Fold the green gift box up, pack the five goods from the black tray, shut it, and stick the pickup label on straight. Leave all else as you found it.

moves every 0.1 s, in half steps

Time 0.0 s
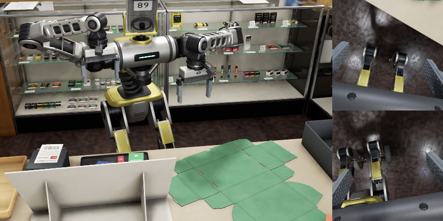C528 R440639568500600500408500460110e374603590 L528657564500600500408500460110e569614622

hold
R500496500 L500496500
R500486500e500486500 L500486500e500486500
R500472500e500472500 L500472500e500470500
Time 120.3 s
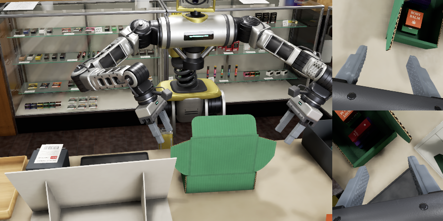C528 R499656497541591490465506407060e430629552 L590654492450587494488500599060e629622565

R484480470494462492500
R499488467494462494500
R510494462494464494500
R521500459493464493500
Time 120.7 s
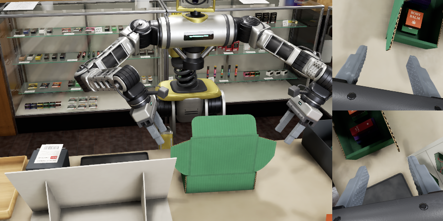C528 R499653490548588499493503400060e435628548 L590654492450587494488500599060e629622565

R524502462494466494500
R517502477497480497500
R506502492497494500500
hold
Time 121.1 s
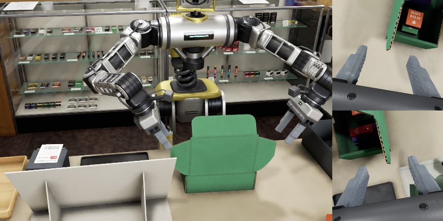C528 R502653484550586505509500400060e443627543 L590654492450587494488500599060e629622565

hold
hold
hold
R511520503 L484520499500502500500
R524540504 L470540496500504500500
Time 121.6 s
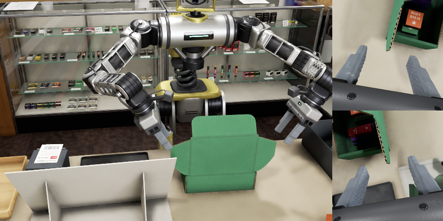C528 R503655485550587504509500400060e443628543 L589655492450587495489500599060e628623565

R530550504500502500500 L465548496500506500500
R527546504 L469546497500506500500
R523538506 L475538497
R517530503 L482530499
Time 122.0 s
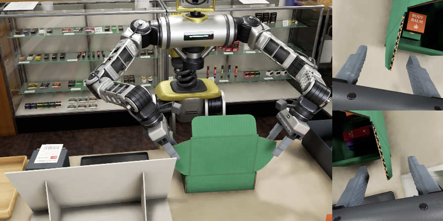C528 R509665486550587504508500400060e445633544 L582665491450587497493500600060e624627563

R508516500 L492516500
hold
R500500500
R500500500500500500460 L500500500500500500460
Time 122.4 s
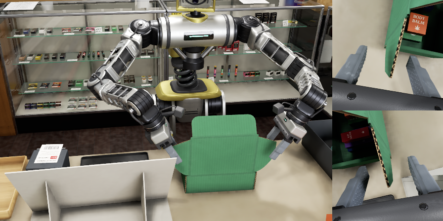C528 R510667486550587504508500400060e445634544 L581667491450587497493500600060e624628563

R500500500500500500460 L500500500500500500460
R500500500500500500461 L500500500500500500460
L500500500500500500478
hold
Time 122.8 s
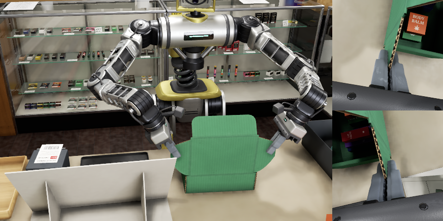C528 R510667486550587504508500400003e445634544 L581667491450587497493500600002e624628563

hold
R500500500500502500500 L500500500500496500500
R500498506500516500500 L499500504500484500500
R501498510500530500500 L499500510500472500500e533508524
